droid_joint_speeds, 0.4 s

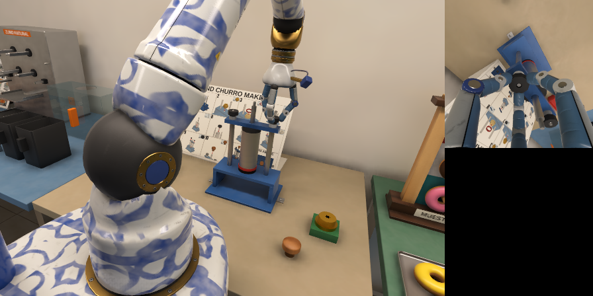R joints 24 31 24 88 -13 65 -114, 555 -64 272, -1 0 -100, -44 90 0, 25, tips 0 -20 147, 18 11 146, -18 10 146. Torso joints 579. Base. Camera -162 -204 511, 83 34 -44, 40 -91 5

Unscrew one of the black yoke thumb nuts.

[0.16, 0.06, 0.26, -0.02, -0.17, 0.04, -0.93, 0.81, 0.000, -0.032, 0.012, 0.034, 0.027, 0.018, -0.037, 0.017, 0.016, 0.000, 0.000, 0.000, 0.000]
